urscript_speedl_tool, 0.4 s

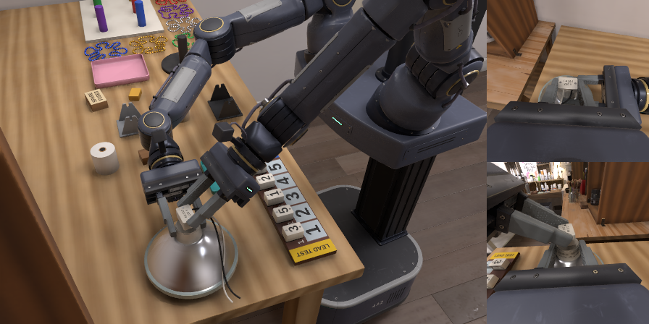R -98 594 486, 36 24 -90, -93 0 -37, 44. L -89 555 484, -71 59 -39, -46 3 89, 37. Camera 697, 0 67 74, 100 -1 0

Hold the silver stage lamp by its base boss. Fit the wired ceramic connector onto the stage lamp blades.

speedl(in_tool([0.000, -0.001, 0.000, 0.00, 0.00, 0.00]), a=5) # right
rq_move(177) # right
speedl(in_tool([-0.019, 0.001, 0.021, 0.00, -0.03, 0.00]), a=5) # left
rq_move(191) # left
